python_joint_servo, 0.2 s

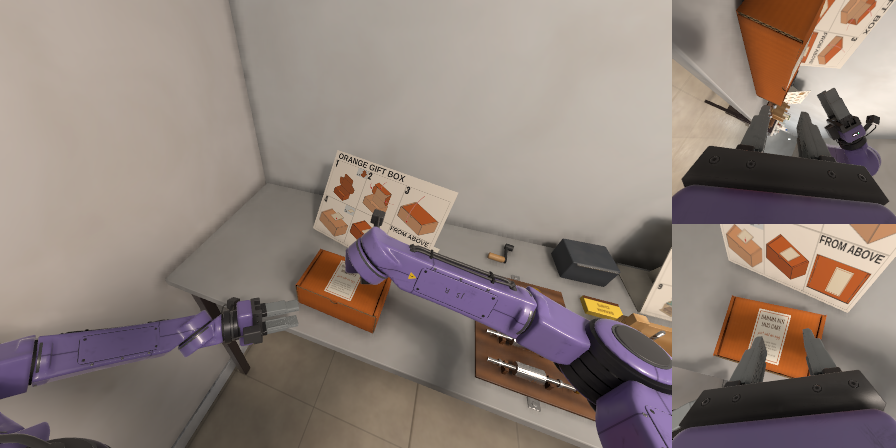R joints 77 16 100 99 15 101 37, 551 49 185, 57 13 -81, 21 -98 0, 52. L joints 38 85 100 119 35 -32 139, 433 197 102, 52 -83 -18, 26 -5 96, 40. Torso joints 779. Base. Camera 132 19 683, 73 17 -66, 23 -97 0
right.servo_j([1.349, 0.286, 1.738, 1.724, 0.257, 1.764, 0.642])
right.gripper.move(0.052)
left.servo_j([0.662, 1.492, 1.740, 2.085, 0.607, -0.554, 2.426])
left.gripper.move(0.040)
torso.move(0.779)
base.move(0.000, 0.000, 0.000)

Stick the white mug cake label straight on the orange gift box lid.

right.servo_j([1.393, 0.406, 1.767, 1.931, 0.322, 1.825, 0.602])
left.servo_j([0.662, 1.492, 1.741, 2.086, 0.607, -0.552, 2.426])
